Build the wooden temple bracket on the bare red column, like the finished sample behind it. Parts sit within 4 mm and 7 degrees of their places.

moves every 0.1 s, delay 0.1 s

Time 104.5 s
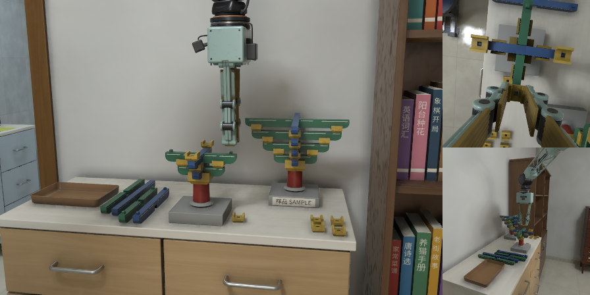C511 R503540510500600500520500598027e429403435

R501510499501500500500
R500507500
R500505500
R500504500
R500504500
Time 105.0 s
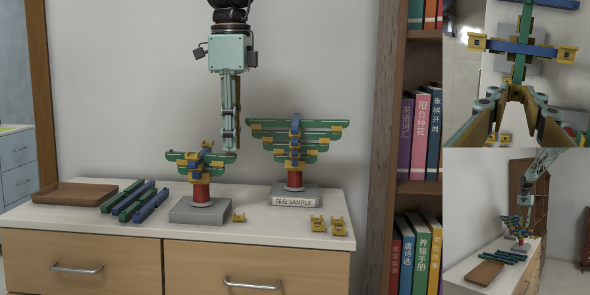C511 R504544510500600501520499598027e430404435

hold
R500501500
hold
hold
R500500500500500500510
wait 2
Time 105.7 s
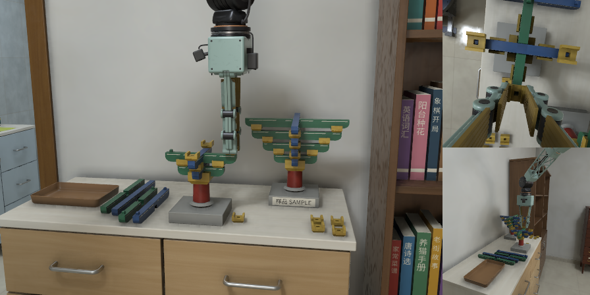C511 R504545510500600501520499598027e430404435

hold
R500497500
R500490500
R502481503
R508473507500500501500
